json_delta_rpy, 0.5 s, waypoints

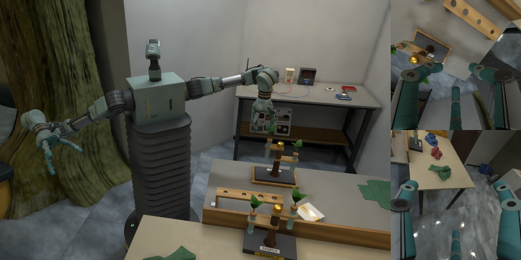R 287 -505 354, 83 34 -45, 34 -94 -6, 142, tips 0 -82 147, 71 41 147, -71 41 147. L 432 385 386, 3 -2 -100, 42 -91 3, 56, tips 0 36 147, 31 -18 147, -31 -18 147. Base. Camera 1378 -423 1058, -78 38 -50, 43 90 2

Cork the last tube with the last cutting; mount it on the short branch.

{"done": true}
